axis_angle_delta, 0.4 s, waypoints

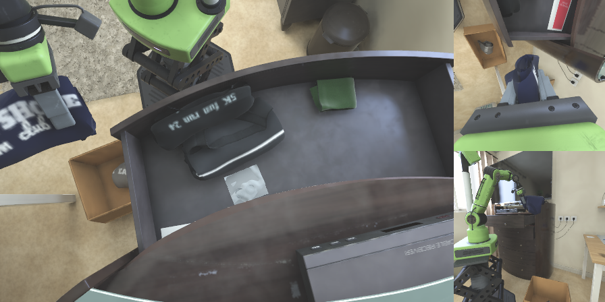R 432 210 1213, 43 24 -87, 41 80 43, 35. Camera 400 503 1637, -14 -8 -99, -54 84 1

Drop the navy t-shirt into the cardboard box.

position: 7.7 -10.4 -4.6; rotation: -0.83 -0.32 -0.45 7.8; gripper: 2.6
